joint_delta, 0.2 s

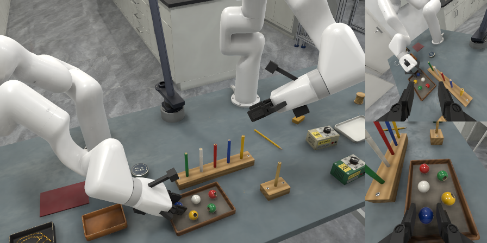R joints 105 -46 -110 148 21 17 -114, 447 -204 885, 10 74 -66, 99 -13 0, 39. L joints 34 14 -27 104 58 97 -151, 465 57 1138, -44 -74 -51, -67 65 -35, 46. Camera 1015 -427 1653, -72 33 -61, 45 89 -5

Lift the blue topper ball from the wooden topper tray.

R501499499499500500499479
